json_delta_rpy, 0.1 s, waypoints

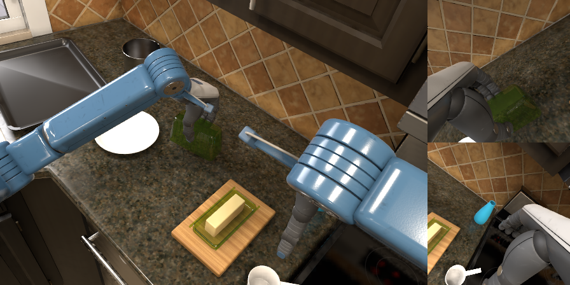R 603 1 1216, 0 0 -100, 100 0 0, 136, tips 21 -15 175, 30 148 177, 6 149 178, -18 150 173, -40 147 146. L 756 419 1025, -1 1 -100, -98 -19 1, 54, tips 22 -28 177, 29 -104 178, 5 -104 178, -18 -103 173, -39 -101 155. Camera 210 -64 1719, 55 43 -71, 69 -72 10

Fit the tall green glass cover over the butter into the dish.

{"right": {"position": {"x": -0.4, "y": 0.2, "z": 0.2}, "rotation": {"roll": 0.1, "pitch": -0.1, "yaw": 0.0}}, "left": {"position": {"x": -3.6, "y": -3.5, "z": 20.0}, "rotation": {"roll": -0.4, "pitch": -0.3, "yaw": -0.4}, "grip": 0.29, "thumb": {"thumb_x": 0.9, "thumb_y": -22.8, "thumb_z": -5.0}, "index": {"index_x": -0.3, "index_y": 12.9, "index_z": -2.0}, "middle": {"middle_x": 0.3, "middle_y": 6.4, "middle_z": -1.4}, "ring": {"ring_x": 0.3, "ring_y": 3.1, "ring_z": -0.6}, "little": {"little_x": 0.1, "little_y": -0.6, "little_z": 0.1}}}
